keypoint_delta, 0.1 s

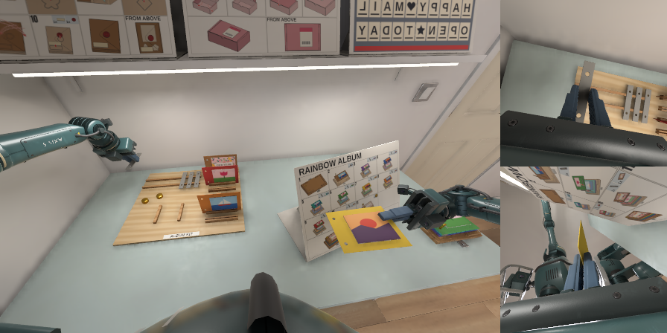R 347 374 252, -98 14 -14, 14 99 2, 4. L -473 399 541, -3 88 48, 99 -3 12, 18. Base. Head 4 39. Camera 557, 0 63 78, 100 0 0

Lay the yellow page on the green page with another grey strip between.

R500500500500504500499495500 L500492501490500499509499501 B500500500 E500499
